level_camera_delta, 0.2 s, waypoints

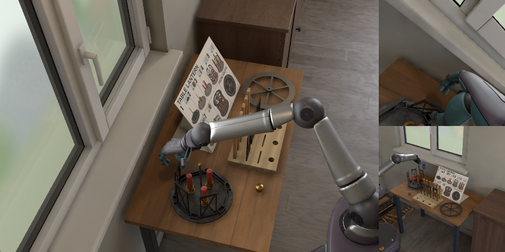R -134 1452 1031, 0 100 1, -94 0 35, 44, tips 15 17 124, 24 76 125, 7 76 125, -10 40 64, -21 40 57. Base. Camera 1631, -4 77 64, 100 5 0

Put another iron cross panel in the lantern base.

R500492500500499500501t500499499i500500500m500500500r500500503l500500503 B500500500
